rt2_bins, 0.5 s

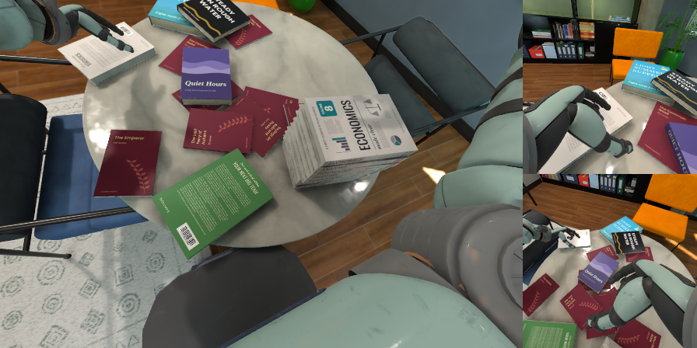R 517 -193 1040, -32 55 -77, 90 -8 -44, 41, tips 13 3 104, 13 75 105, 5 37 63. L 744 48 818, 5 -73 -68, -98 -18 12, 40, tips 12 -3 104, 12 -75 105, 5 -37 62. Base. Head -24 49. Camera 243 -41 1136, 28 -25 -93, -37 -92 14

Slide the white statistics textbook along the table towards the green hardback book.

0 128 128 128 128 128 128 124 128 128 128 128 128 128 128 128 128 159 152 102 132 110 116 128 128 128 128 128 128 128 128 128 128 128 128 128 128 128
